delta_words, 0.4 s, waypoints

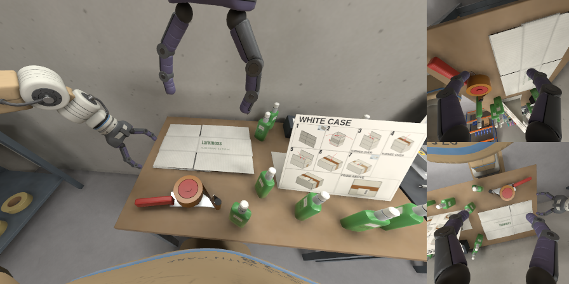R -11 111 196, -7 99 -8, -94 -4 34, 107, tips 0 -62 146, 0 61 147. L -257 433 338, 41 91 8, 23 -19 95, 107, tips 0 62 146, 0 -62 147. Base. Head 4 48. Camera 564, 0 75 67, 100 0 0

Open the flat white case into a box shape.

R right 18 down 28 away 19 tipnear 12 cw 33 tipleft 5 close 27t500510500i500482500 L left 3 down 4 away 11 tipaway 1 ccw 1 tipleft 1 close 26t500489500i500518500 B500500500
